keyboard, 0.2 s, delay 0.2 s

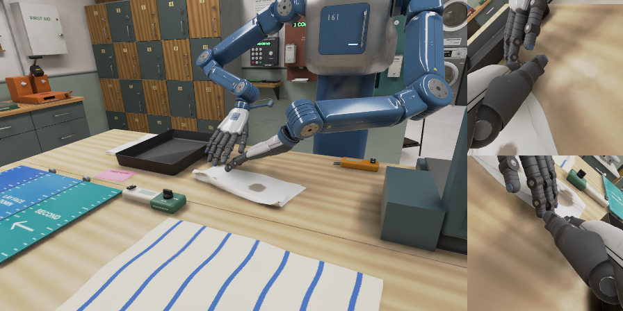R 4 431 1081, 0 100 0, -50 0 -87, 44, tips 78 147 106, 39 209 132, 6 217 144, -25 205 138, -56 174 121. L 97 434 841, -1 100 2, 75 2 -66, 42, tips 79 -148 105, 38 -204 137, 6 -218 145, -25 -205 138, -57 -174 121. Camera 417, -1 37 93, 100 4 0

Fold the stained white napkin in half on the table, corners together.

R> d5 s6 e5 x1 L> x1
